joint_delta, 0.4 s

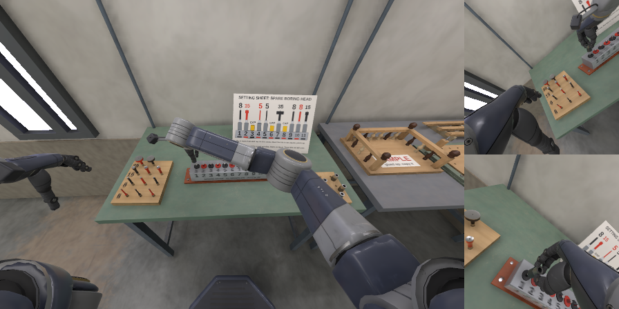R joints -16 77 -70 58 34 -84 66, 563 159 144, 0 0 -100, 100 4 0, 8, tips 14 33 124, 24 58 126, 6 52 125, -10 43 56, -22 42 51. L joints 92 62 -41 113 74 -106 -1, 349 439 254, 0 0 -100, -100 0 0, 96, tips 15 12 123, 21 -106 124, 4 -106 125, -13 -107 122, -28 -104 102. Torso joints 613. Base. Head 0 46. Camera 114 2 615, 70 0 -72, 0 -100 0

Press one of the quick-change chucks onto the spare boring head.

R503482495492489521500492t502513496i497488496m500497498r500499500l500500500 B500500500
